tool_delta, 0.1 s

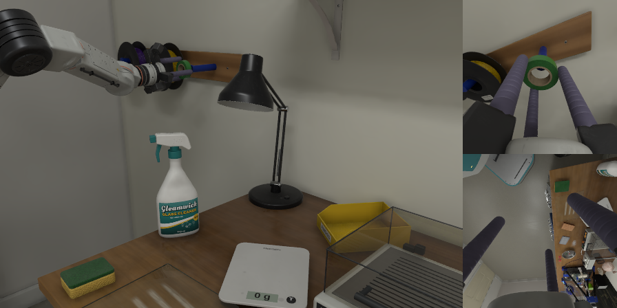R -422 1 641, 0 100 0, 16 0 99, 116. L -168 148 1393, 68 -2 73, 73 13 -68, 58. Camera 520, 0 31 95, 100 1 0

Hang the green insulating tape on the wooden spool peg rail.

R500500500500500500500 L500501517500500500490
